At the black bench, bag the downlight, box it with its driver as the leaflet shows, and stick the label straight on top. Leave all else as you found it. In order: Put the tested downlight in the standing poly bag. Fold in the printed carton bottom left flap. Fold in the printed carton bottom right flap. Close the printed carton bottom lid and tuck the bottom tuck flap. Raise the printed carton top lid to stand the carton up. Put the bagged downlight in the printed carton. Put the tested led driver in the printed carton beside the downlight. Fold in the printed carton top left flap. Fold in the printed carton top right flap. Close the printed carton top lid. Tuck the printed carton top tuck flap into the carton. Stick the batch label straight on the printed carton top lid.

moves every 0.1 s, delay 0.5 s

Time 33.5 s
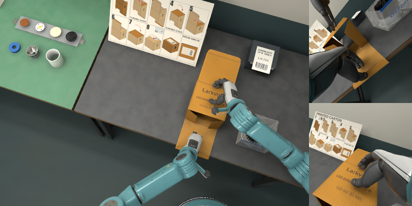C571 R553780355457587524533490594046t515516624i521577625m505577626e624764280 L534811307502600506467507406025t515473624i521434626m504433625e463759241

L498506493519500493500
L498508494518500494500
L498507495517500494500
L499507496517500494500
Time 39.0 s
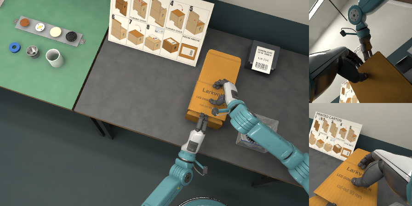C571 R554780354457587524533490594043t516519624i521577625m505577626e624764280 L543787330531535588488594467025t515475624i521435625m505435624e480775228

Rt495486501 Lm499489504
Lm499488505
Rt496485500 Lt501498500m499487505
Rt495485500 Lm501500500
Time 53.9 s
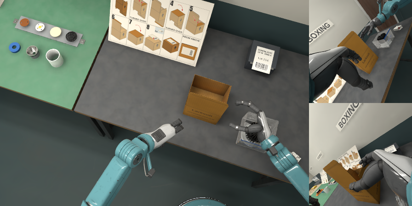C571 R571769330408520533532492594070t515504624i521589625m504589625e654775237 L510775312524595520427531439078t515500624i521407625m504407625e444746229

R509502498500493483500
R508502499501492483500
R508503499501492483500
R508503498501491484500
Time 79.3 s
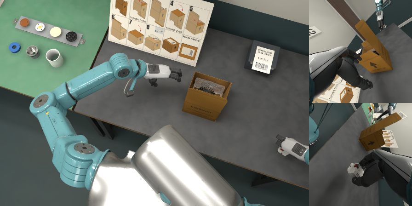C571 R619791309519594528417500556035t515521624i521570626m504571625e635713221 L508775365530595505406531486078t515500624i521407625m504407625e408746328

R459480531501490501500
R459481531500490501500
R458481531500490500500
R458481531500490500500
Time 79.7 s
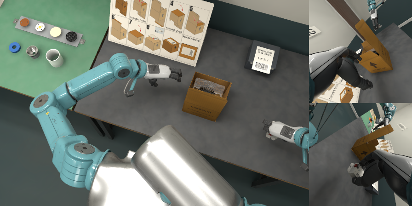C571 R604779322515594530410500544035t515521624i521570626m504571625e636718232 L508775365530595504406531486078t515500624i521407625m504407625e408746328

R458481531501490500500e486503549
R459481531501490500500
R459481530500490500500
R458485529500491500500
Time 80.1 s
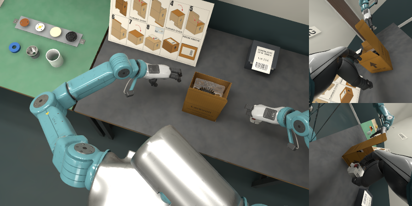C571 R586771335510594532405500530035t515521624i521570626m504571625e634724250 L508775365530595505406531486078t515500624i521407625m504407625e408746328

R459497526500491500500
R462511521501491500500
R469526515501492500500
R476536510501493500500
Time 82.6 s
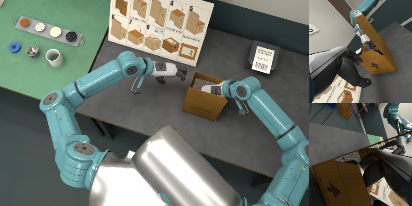C571 R549792359500594534400500500039t515518624i521572626m504573625e610740285 L516779369530595504406531486060t515491624i521417625m504416626e417750331

R515468496497510506500e516486490
R521474494496514508500
R524480493496516509500
R526486492495516510500
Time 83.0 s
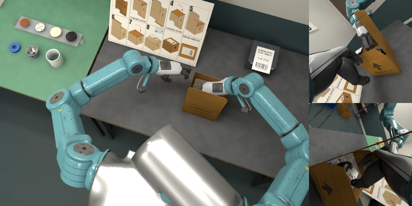C571 R549779358500594534400500501054t515512624i521581626m504581626e612735285 L518780370530595504406531486053t515487624i521420625m504418625e419750332

R529493491495516510500
R531499491496516510500
R531504491496516509500
R529508492496516509500
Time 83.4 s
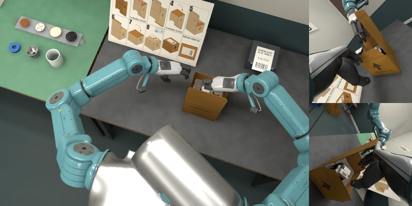C571 R557768356496595530402490519055t515512624i521582626m504582625e620730279 L518780370530595504406531485055t515488624i521419625m504418625e419750332

R524514494496516509500
R518520495496516509500
R511522497496514508500e503504486
R505521499497511506500
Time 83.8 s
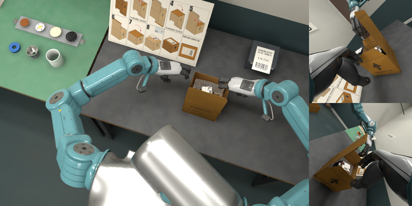C571 R569767352489596526412478543055t515512624i521582626m504582625e627731267 L518780370530595504406531485055t515488624i521419625m504418625e419750332

R503517500498508504500
R502513500499506503500
R501508500499503502500
R500504500499501501500
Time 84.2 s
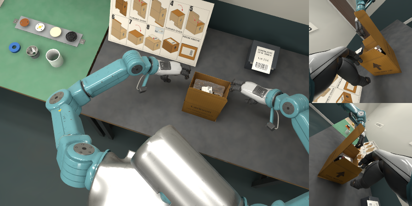C571 R577774349482596523427471562055t515512624i521582626m504582625e629733258 L518780370530595504406531485055t515488624i521419625m504418625e419750332

hold
hold
hold
hold
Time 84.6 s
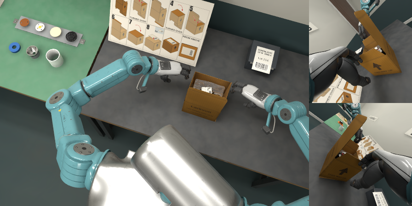C571 R578780349479595523435469569055t515512624i521582626m504582625e629735256 L518780370530595504406531485055t515488624i521419625m504418625e419750332

hold
hold
hold
hold
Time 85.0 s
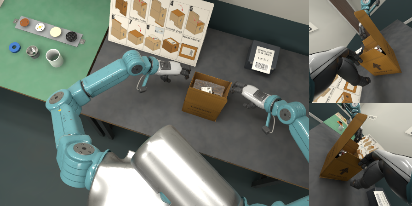C571 R578780349479595522435469570055t515512624i521582626m504582625e629735257 L518780370530595504406531485055t515488624i521419625m504418625e419750332

hold
hold
hold
hold
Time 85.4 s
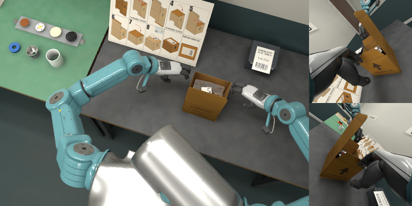C571 R578780350479595522435469570055t515512624i521582626m504582625e629735257 L518780370530595504406531485055t515488624i521419625m504418625e419750332

hold
hold
hold
hold
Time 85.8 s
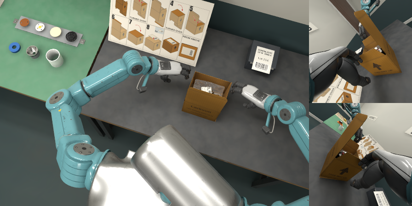C571 R578780350479595522435469570055t515512624i521582626m504582625e629735257 L518780370530595504406531485055t515488624i521419625m504418625e419750332

hold
hold
hold
hold
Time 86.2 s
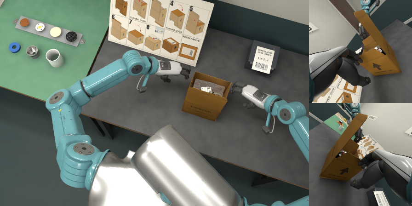C571 R578780350479595522435469570055t515512624i521582626m504582625e629735257 L518780370530595504406531485055t515488624i521419625m504418625e419750332

hold
hold
hold
hold
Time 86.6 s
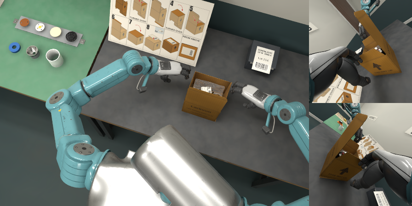C571 R578780350479595522435469570055t515512624i521582626m504582625e629735257 L518780370530595504406531485055t515488624i521419625m504418625e419750332

hold
hold
hold
hold
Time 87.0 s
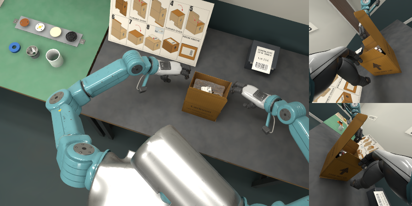C571 R578780350479595522435469570055t515512624i521582626m504582625e629735257 L518780370530595504406531485055t515488624i521419625m504418625e419750332

hold
hold
hold
hold
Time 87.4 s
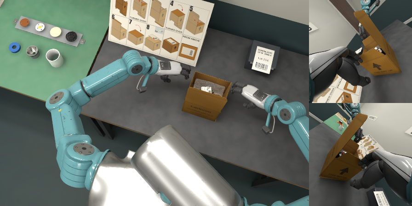C571 R578780350479595522435469570055t515512624i521582626m504582625e629735257 L518780370530595504406531485055t515488624i521419625m504418625e419750332

hold
hold
hold
hold
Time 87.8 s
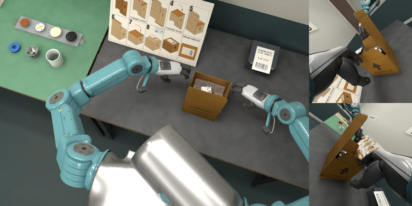C571 R578780350479595522435469570055t515512624i521582626m504582625e629735257 L518780370530595504406531485055t515488624i521419625m504418625e419750332

hold
hold
hold
hold
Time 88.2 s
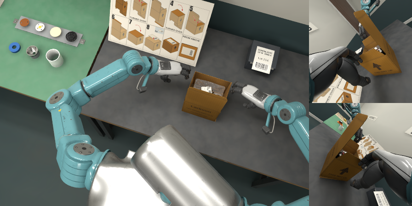C571 R578780350479595522435469570055t515512624i521582626m504582625e629735257 L518780370530595504406531485055t515488624i521419625m504418625e419750332

hold
hold
hold
hold
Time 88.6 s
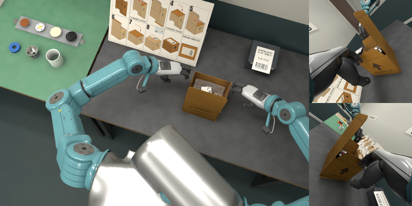C571 R578780350479595522435469570055t515512624i521582626m504582625e629735257 L518780370530595504406531485055t515488624i521419625m504418625e419750332

hold
hold
hold
hold
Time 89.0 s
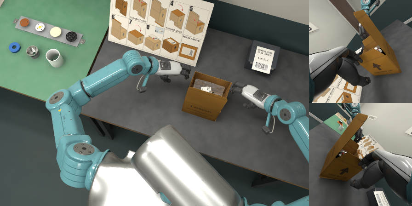C571 R578780350479595522435469570055t515512624i521582626m504582625e629735257 L518780370530595504406531485055t515488624i521419625m504418625e419750332

hold
hold
hold
hold
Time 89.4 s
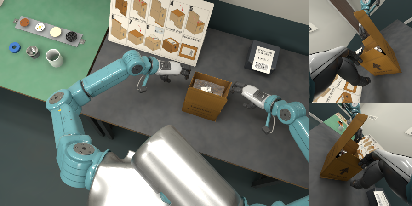C571 R578780350479595522435469570055t515512624i521582626m504582625e629735257 L518780370530595504406531485055t515488624i521419625m504418625e419750332

hold
hold
hold
hold
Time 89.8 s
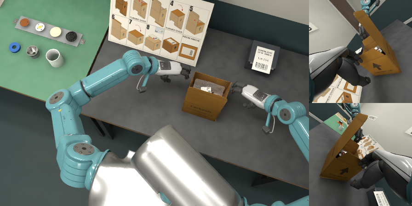C571 R578780350479595522435469570055t515512624i521582626m504582625e629735257 L518780370530595504406531485055t515488624i521419625m504418625e419750332

hold
hold
hold
hold
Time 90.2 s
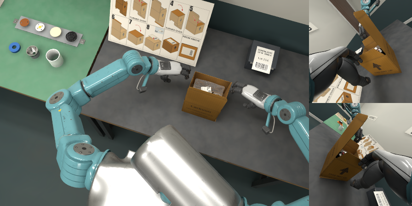C571 R578780350479595522435469570055t515512624i521582626m504582625e629735257 L518780370530595504406531485055t515488624i521419625m504418625e419750332

hold
hold
hold
hold
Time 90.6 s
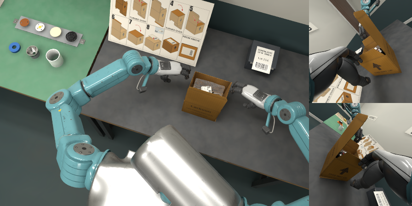C571 R578780350479595522435469570055t515512624i521582626m504582625e629735257 L518780370530595504406531485055t515488624i521419625m504418625e419750332

hold
hold
hold
hold
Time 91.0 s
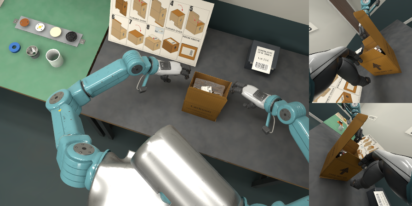C571 R578780350479595522435469570055t515512624i521582626m504582625e629735257 L518780370530595504406531485055t515488624i521419625m504418625e419750332

hold
hold
hold
hold
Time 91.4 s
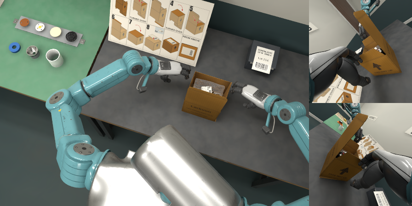C571 R578780350479595522435469570055t515512624i521582626m504582625e629735257 L518780370530595504406531485055t515488624i521419625m504418625e419750332

hold
hold
hold
hold
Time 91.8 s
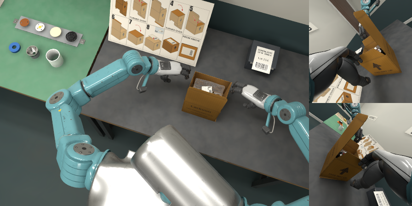C571 R578780350479595522435469570055t515512624i521582626m504582625e629735257 L518780370530595504406531485055t515488624i521419625m504418625e419750332

hold
hold
hold
hold
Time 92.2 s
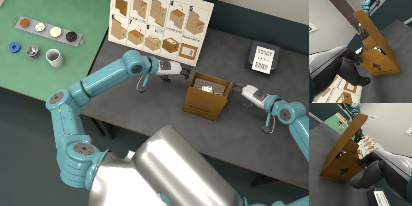C571 R578780350479595522435469570055t515512624i521582626m504582625e629735257 L518780370530595504406531485055t515488624i521419625m504418625e419750332

hold
hold
hold
hold
hold
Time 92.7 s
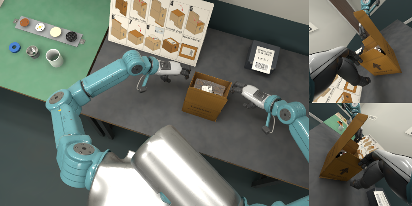C571 R578780350479595522435469570055t515512624i521582626m504582625e629735257 L518780370530595504406531485055t515488624i521419625m504418625e419750332

hold
hold
hold
hold
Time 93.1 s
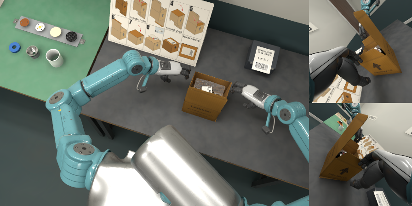C571 R578780350479595522435469570055t515512624i521582626m504582625e629735257 L518780370530595504406531485055t515488624i521419625m504418625e419750332

hold
hold
hold
hold
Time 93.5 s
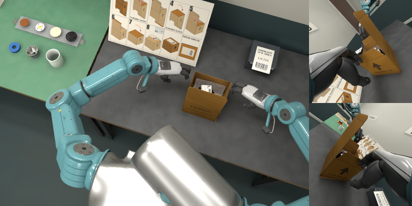C571 R578780350479595522435469570055t515512624i521582626m504582625e629735257 L518780370530595504406531485055t515488624i521419625m504418625e419750332

hold
hold
hold
hold
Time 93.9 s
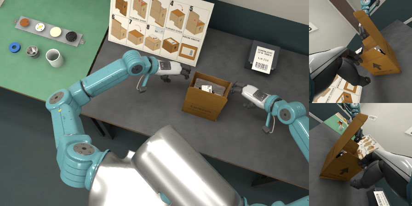C571 R578780350479595522435469570055t515512624i521582626m504582625e629735257 L518780370530595504406531485055t515488624i521419625m504418625e419750332

hold
hold
hold
hold
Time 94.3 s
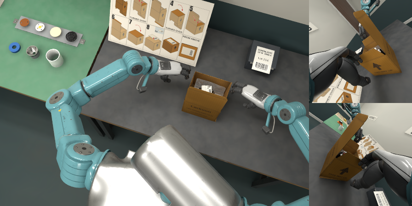C571 R578780350479595522435469570055t515512624i521582626m504582625e629735257 L518780370530595504406531485055t515488624i521419625m504418625e419750332

hold
hold
hold
hold
hold
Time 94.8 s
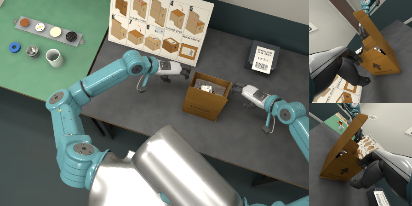C571 R578780350479595522435469570055t515512624i521582626m504582625e629735257 L518780370530595504406531485055t515488624i521419625m504418625e419750332

hold
hold
hold
hold
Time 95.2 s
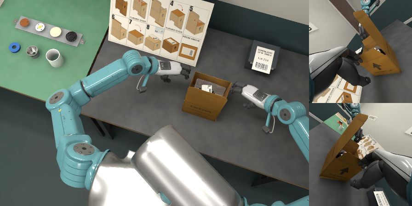C571 R578780350479595522435469570055t515512624i521582626m504582625e629735257 L518780370530595504406531485055t515488624i521419625m504418625e419750332

hold
hold
hold
hold
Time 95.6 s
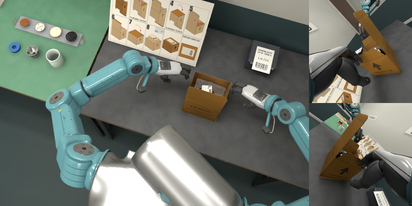C571 R578780350479595522435469570055t515512624i521582626m504582625e629735257 L518780370530595504406531485055t515488624i521419625m504418625e419750332

hold
hold
hold
hold
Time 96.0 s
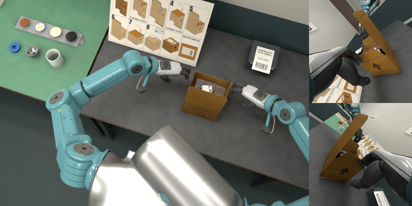C571 R578780350479595522435469570055t515512624i521582626m504582625e629735257 L518780370530595504406531485055t515488624i521419625m504418625e419750332

hold
hold
hold
hold
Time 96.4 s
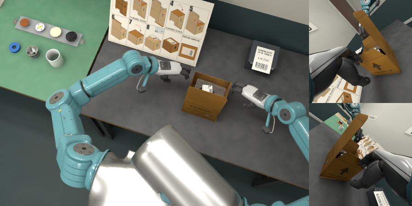C571 R578780350479595522435469570055t515512624i521582626m504582625e629735257 L518780370530595504406531485055t515488624i521419625m504418625e419750332

hold
hold
hold
hold
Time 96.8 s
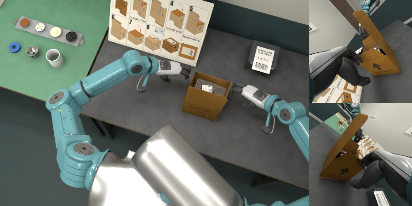C571 R578780350479595522435469570055t515512624i521582626m504582625e629735257 L518780370530595504406531485055t515488624i521419625m504418625e419750332

hold
hold
hold
hold
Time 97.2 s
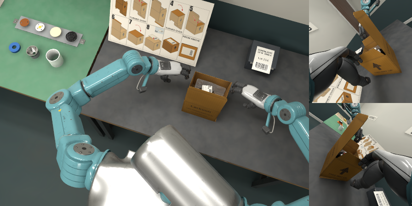C571 R578780350479595522435469570055t515512624i521582626m504582625e629735257 L518780370530595504406531485055t515488624i521419625m504418625e419750332

hold
hold
hold
hold
hold
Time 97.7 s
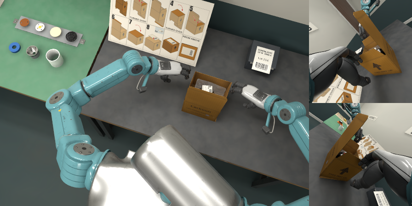C571 R578780350479595522435469570055t515512624i521582626m504582625e629735257 L518780370530595504406531485055t515488624i521419625m504418625e419750332

hold
hold
hold
hold
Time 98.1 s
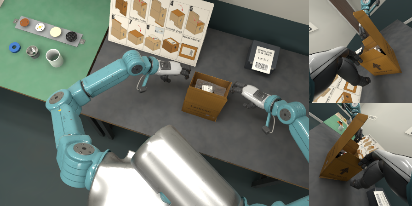C571 R578780350479595522435469570055t515512624i521582626m504582625e629735257 L518780370530595504406531485055t515488624i521419625m504418625e419750332

hold
hold
hold
hold
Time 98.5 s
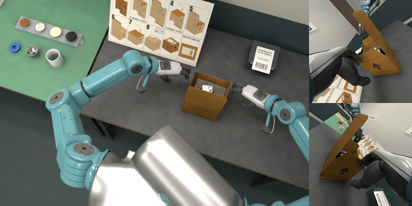C571 R578780350479595522435469570055t515512624i521582626m504582625e629735257 L518780370530595504406531485055t515488624i521419625m504418625e419750332

hold
hold
hold
hold
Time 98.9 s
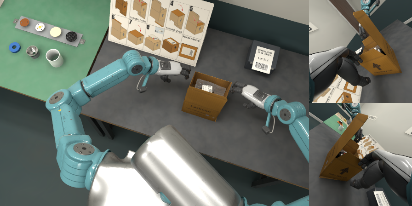C571 R578780350479595522435469570055t515512624i521582626m504582625e629735257 L518780370530595504406531485055t515488624i521419625m504418625e419750332

hold
hold
hold
R488502504 L511501496
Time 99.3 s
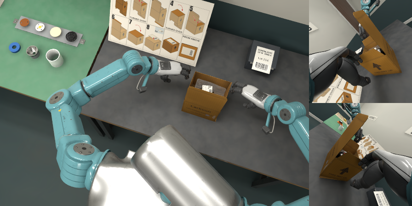C571 R578780350479595522435469570055t515512624i521582626m504582625e629735257 L518780370530595504406531485055t515488624i521419625m504418625e419750332

R477505508 L522502491500499500500
R476510509 L526504490
R481515507 L524506491
R488520504 L520511492i500497500
